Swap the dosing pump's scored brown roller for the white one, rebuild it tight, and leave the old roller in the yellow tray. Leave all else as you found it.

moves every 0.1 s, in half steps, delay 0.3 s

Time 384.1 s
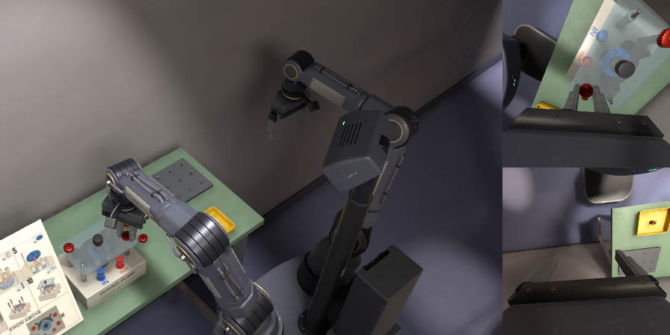C545 R563810602500600500427500432110e626757556 L460838513500600500415501553025e508760454

L499498498501616502500
L499498498502614499500
L499500498502606499500
L499498498503568501500
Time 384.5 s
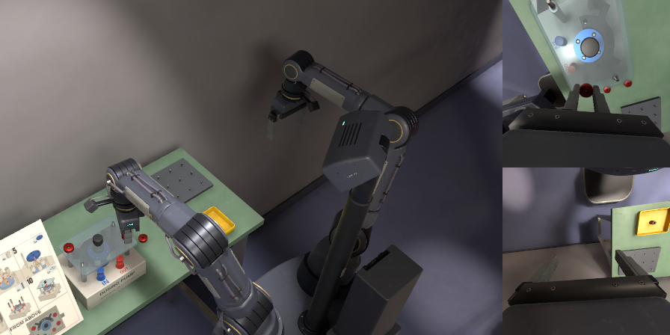C545 R563810602500600500427500432110e626757556 L460838512500600499488501599025e508760453

L499498498501524502500
hold
hold
L499498498501498502510
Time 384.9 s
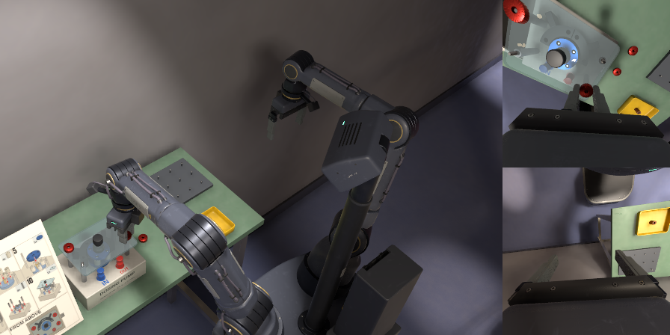C545 R563810602500600500427500432110e626757556 L460838512500600499539500592025e507760453

L499498498501498502508
hold
hold
L502500499500490500500
L502500499500450500500
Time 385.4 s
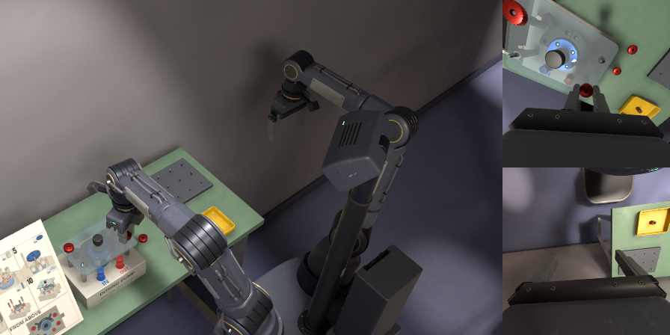C545 R563810602500600500427500432110e626757556 L460838512500600500539500592033e507760453

L502498499500408500500
L502498499500390500500
L501498497500382500500
L502498499500384500500
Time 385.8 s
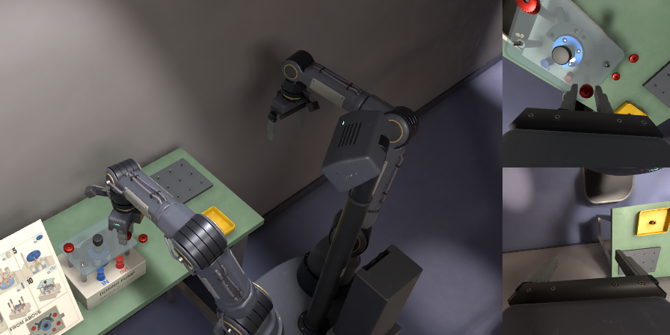C545 R563810602500600500427500432110e626757556 L460838512500600500504500600033e508760453

L502500499500384500500
L502500499500384500500
L502498499500386500500
L501498497500384500500
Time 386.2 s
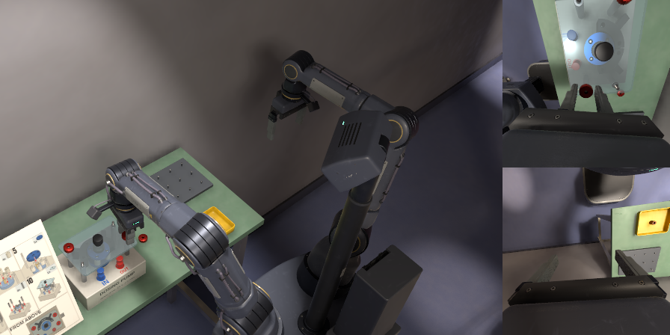C545 R563810602500600500427500432110e626757556 L460838512500600500425500566033e508760454

L501498497500382500500
L502500499499384498500
L502500499499386498500
L502498499500386500500
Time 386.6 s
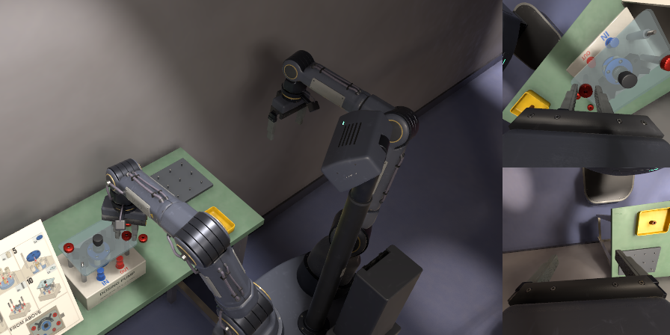C545 R563810602500600500427500432110e626757556 L460838512500600500401500485033e509759454

L501498497500382500500
L501498497500386500500
L502498499500384500500
L502498499500384500500
